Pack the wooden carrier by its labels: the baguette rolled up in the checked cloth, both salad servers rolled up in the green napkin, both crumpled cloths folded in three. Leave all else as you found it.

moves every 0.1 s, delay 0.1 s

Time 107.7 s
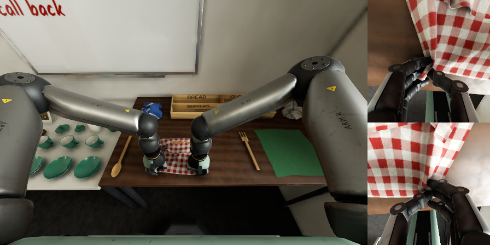C546 R519648313503600500600497501000t500497642i523506644m500513646r477503643e577534317 L470648314497600500600503500000t500504641i523496644m500488646r477496643e408541313 E500546

R501487502500500501500 L500488501500500499500
R501486503 L500486503i500501500e495488496
R502484504500500501500r500499500 L500483504500500499500t500492496m500511496
R503481506500500501500 L500481505500500499500i500501500
R503479507500500501500 L499479506500500499500
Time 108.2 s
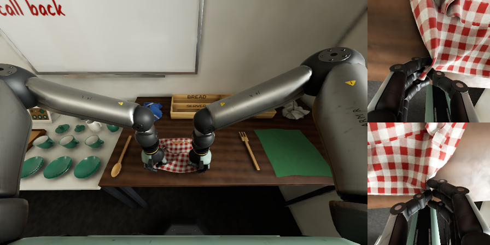C546 R519640315501600500600499500000t500497642i523506644m500513646r477503644e580529316 L470640316499600500600501500000t500504641i523497644m500488647r477497643e406536311 E500546

R502483505500500501500 L499483504500500499500r500501500
R501491502 L500492501
L500498500
hold
Li500501500
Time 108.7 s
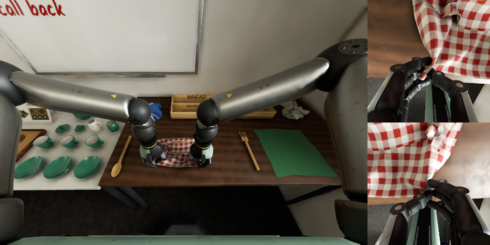C546 R520635317500600500600500500000t500497642i523506644m500513647r477503644e583525313 L470635318500600500600500500000t500504641i523497644m500487647r477498643e403532309 E500546

R501495501501500500500 L500494501501500500500
R501486506503500500500e502488496 L501485506503500500500
R501479511504500500500e503484494 L502479511504500500500
R502478513504500500500e503485493 L502479513505500500500
R502481514505500500500 L502481514505500500500
